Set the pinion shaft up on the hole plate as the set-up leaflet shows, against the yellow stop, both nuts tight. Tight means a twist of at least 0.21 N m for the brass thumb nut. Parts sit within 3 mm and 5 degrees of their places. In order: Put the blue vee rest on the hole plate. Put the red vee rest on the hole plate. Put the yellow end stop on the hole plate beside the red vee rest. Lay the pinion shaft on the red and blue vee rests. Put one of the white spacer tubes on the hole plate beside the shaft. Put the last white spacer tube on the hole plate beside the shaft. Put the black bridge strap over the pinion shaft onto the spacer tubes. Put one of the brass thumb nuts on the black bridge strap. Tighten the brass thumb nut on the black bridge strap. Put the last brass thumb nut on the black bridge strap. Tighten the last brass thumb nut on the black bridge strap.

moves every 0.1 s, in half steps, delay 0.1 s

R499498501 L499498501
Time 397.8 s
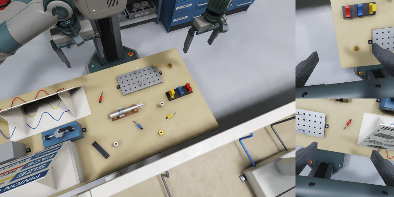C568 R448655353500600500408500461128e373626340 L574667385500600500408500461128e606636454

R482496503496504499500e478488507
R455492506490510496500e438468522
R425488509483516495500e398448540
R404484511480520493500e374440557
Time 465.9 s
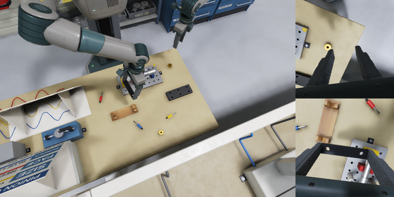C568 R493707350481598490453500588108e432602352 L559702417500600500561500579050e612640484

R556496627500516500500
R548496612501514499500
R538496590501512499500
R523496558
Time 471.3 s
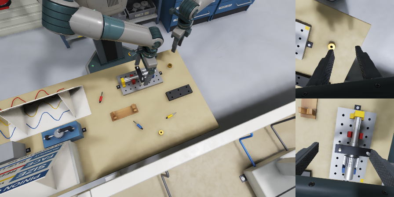C568 R507705362485599495463500593122e439603355 L556709409500600500562500579050e611643471

R522486367505500486500e473540470 L476576449
R523486368506500484500 L486552474
R522486370505500483500
R519490383503500484500
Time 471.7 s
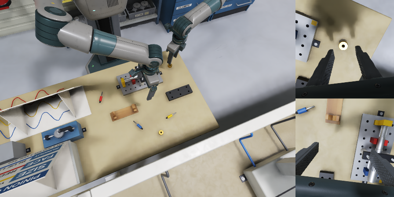C568 R512703340493600499463499593122e435610350 L553720401500600501562499578050e609648464

R515492401502500489500
R509494436
R505496467
hold
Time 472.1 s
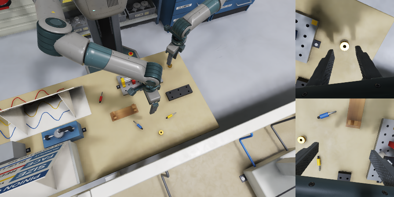C568 R514702326499600501463499593122e435615349 L553721401500600500562500578050e609648464

hold
R497498500499502499500
L497498500
hold
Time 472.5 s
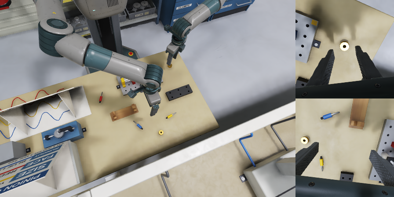C568 R514702324499600500463499593122e435615348 L553721401500600500562500578050e609648464

hold
L497526500
L497552500
L497570500
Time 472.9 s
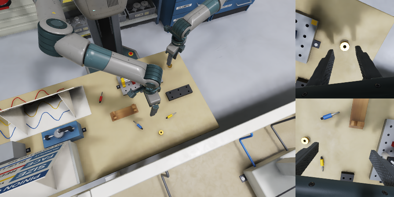C568 R514702324500600500463500593122e435615348 L553724401500600500562500578050e609650463

L497566500
L497550500
L497532503
L497516503
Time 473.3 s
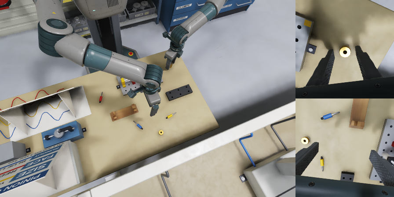C568 R514702324499600500463500593122e435615348 L553734401500600500562500578050e608655463

hold
hold
L497498500500500500460
L497498500500500500460
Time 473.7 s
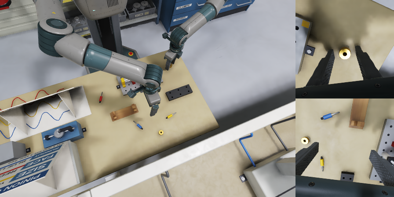C568 R514702324500600500463500593122e435615348 L553735401500600500562500578036e608655463

L497498500500500500464
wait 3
L499478501
L499458501e503476500
L497428500e503460497
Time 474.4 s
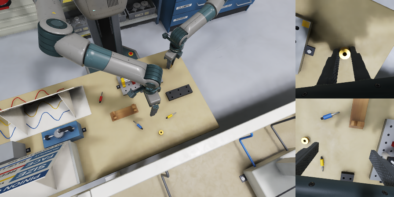C568 R514702324499600500463500593122e435615348 L553734401500600500562500578026e608654463

L494408500500498500500
L478394494500494500500
L457396488500488500500
L426420477501480501500
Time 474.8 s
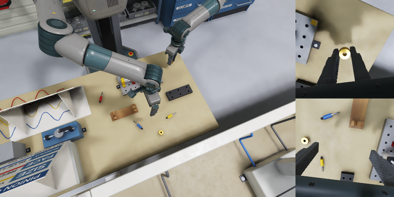C568 R514702324499600500463500593122e435615348 L551719400500600499560500580026e608646461

L400448471501472501500e464474399
L382470465501466501500e450482381
L376478462500464500500
L375482464500464500500
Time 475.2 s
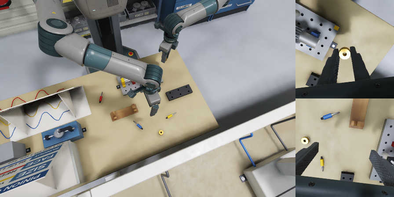C568 R514702324499600500463500593122e435615348 L536711395500600500547500588026e601642444

L375484464500464500500
L373486462499464501500
L376486462499466501500e416490390
L389486466499468501500
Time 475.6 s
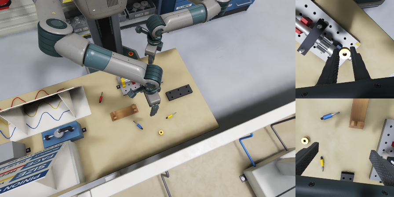C568 R514702324499600500463500593122e435615348 L516709389500600500528500596026e589641424

L406488473499474501500
L440492484
L468494493500492500500
hold
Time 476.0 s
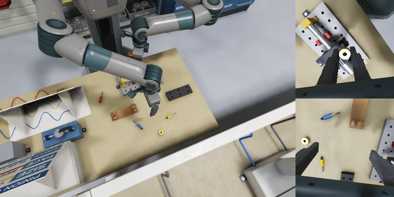C568 R514702324500600500463500593122e435615348 L502707384500600500515500599026e580640415

L496498502
hold
hold
L497512500
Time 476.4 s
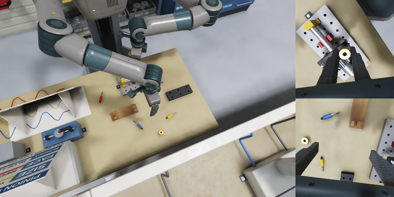C568 R514702324500600500463500593122e435615348 L501707384500600500514500599026e580640414

L497524500
L499530501
L499526501
L499524501
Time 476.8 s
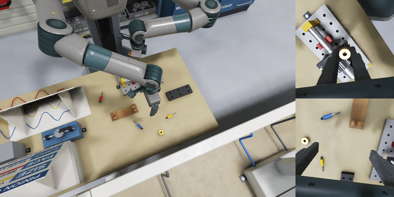C568 R514702324500600500463500593122e435615348 L501711384500600500514500599026e580642414

L499522501
L499516501
hold
hold
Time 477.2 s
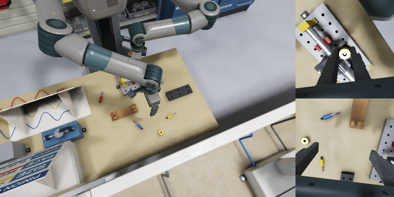C568 R514702324500600500463500593122e435615348 L501714384500600500514500599026e580644414

hold
L497502500499544501500
L497502500499590501500
L497502500499624501500e501496501
L497502500499638501500
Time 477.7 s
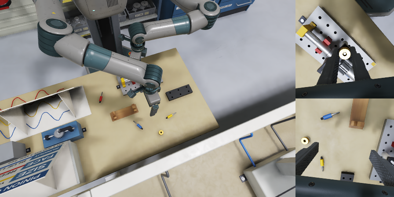C568 R514702324500600500463500593122e435615348 L501714384500600500541500591026e580644414

L497502500499642501500
L497502500499644501500
L497502500499644501500
L497502500499644501500
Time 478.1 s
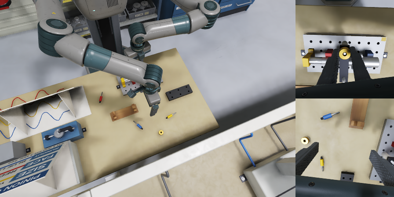C568 R514702324500600500463500593122e435615349 L501714384500600500594500535026e580644414

L497502500499644501500e501500501
L496502502499644501500
L496502502500644500500
L496502502500644500500
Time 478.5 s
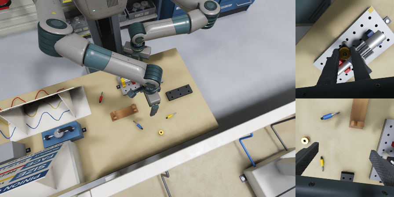C568 R514702324500600500463500593122e435615349 L501714384500600500590500456026e580643414

L497502503501644501500
L497502503501644501500e503502500
L497502503501644501500
L497502503500644500500
